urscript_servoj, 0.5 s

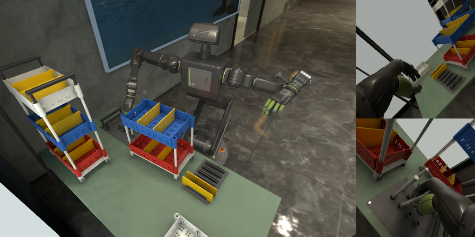R joints 68 97 -91 123 61 -35 29, 371 -386 124, 0 0 -100, 98 20 0, 9, tips 15 35 124, 23 59 125, 6 57 125, -10 41 66, -21 40 59. L joints 126 120 -81 117 118 -79 -22, 279 451 403, 35 -17 -92, -83 40 -39, 16, tips 15 -31 124, 24 -63 126, 6 -62 125, -10 -41 66, -21 -39 60. Torso joints 287. Base. Camera 1128 451 1002, -66 -39 -64, -50 87 -2
servoj([1.1917, 1.6872, -1.5969, 2.1548, 1.0619, -0.6103, 0.5058]) # right
rq_move(232) # right
set_thumb([0.015, 0.035, 0.124]) # right
set_index([0.023, 0.059, 0.125]) # right
set_middle([0.006, 0.057, 0.125]) # right
set_ring([-0.010, 0.041, 0.066]) # right
set_little([-0.021, 0.040, 0.059]) # right
servoj([2.2013, 2.0942, -1.4168, 2.0355, 2.0561, -1.3791, -0.3799]) # left
rq_move(212) # left
set_thumb([0.015, -0.031, 0.124]) # left
set_index([0.024, -0.063, 0.126]) # left
set_middle([0.006, -0.062, 0.125]) # left
set_ring([-0.010, -0.041, 0.066]) # left
set_little([-0.021, -0.039, 0.060]) # left
set_torso([0.287])
set_base([0.000, 0.000, 0.0000])

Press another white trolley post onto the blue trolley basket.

servoj([1.2362, 1.7302, -1.4923, 2.1932, 1.2142, -0.7218, 0.4138]) # right
rq_move(255) # right
set_thumb([0.015, 0.039, 0.124]) # right
set_index([0.024, 0.056, 0.124]) # right
set_middle([0.006, 0.052, 0.125]) # right
set_ring([-0.010, 0.041, 0.065]) # right
rq_move(211) # left
set_index([0.024, -0.064, 0.126]) # left
set_middle([0.006, -0.063, 0.125]) # left
